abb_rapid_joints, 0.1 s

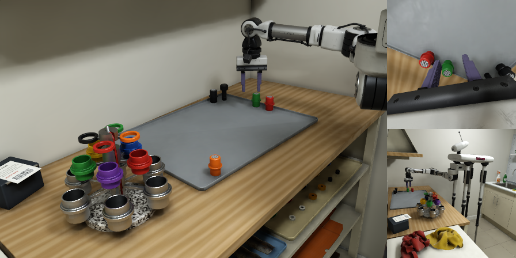R joints 67 93 -86 81 -87 95 -113, 769 -259 96, -1 1 -100, 79 61 0, 45. Torso joints 669. Base. Camera 9 852 541, 63 -65 -41, -73 -68 -5
MoveAbsJ [66.7,93.0,-86.0,80.9,-87.0,94.6,-113.1], vmax, fine, tool0;
g_MoveTo 45.3;
Set_torso [668.5];
Set_base [0.0,0.0,0.0];

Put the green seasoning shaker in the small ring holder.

MoveAbsJ [66.5,92.9,-86.6,74.8,-87.7,94.3,-118.4], vmax, fine, tool0;
